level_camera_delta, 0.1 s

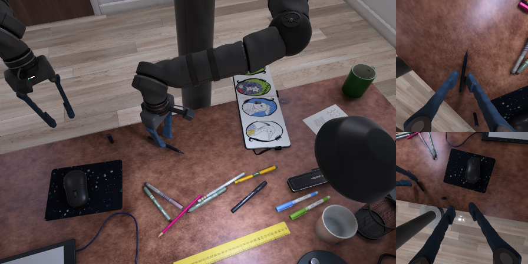R -380 610 487, 18 97 -17, -83 5 -56, 36. L -113 736 499, 0 100 0, -49 1 -87, 22. Camera 772, -1 82 58, 100 1 0

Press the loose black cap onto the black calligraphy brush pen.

R500500500 L500520498499499500500
